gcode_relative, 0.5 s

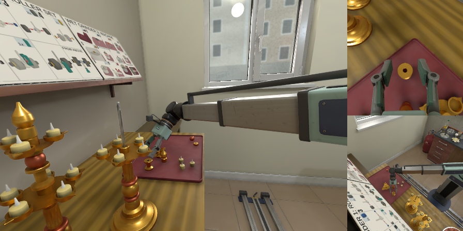R 715 -465 85, 47 57 -67, 77 -64 0, 50. Camera 474 121 403, 19 -95 -25, -98 -18 -6

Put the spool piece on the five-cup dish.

G91 G1 X0.0 Y0.9 Z-20.9
